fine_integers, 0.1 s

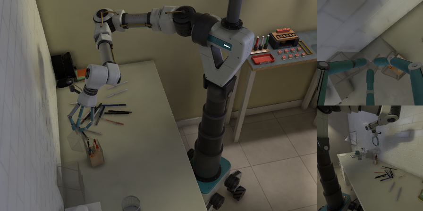R 590 -359 298, 39 -15 -91, -88 22 -42, 16, tips 0 -15 200, 13 7 199, -12 7 199. Base. Camera 1171 600 1554, -53 -44 -72, -65 76 0
58997,-35930,29845,-17476,22701,-5398,1638,0,-1451,19972,1283,749,19931,-1234,744,19920,0,0,0

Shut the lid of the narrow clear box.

59342,-36940,29752,-16299,24685,-3809,1629,0,-1488,20049,1278,815,19942,-1260,697,19900,6,6,2
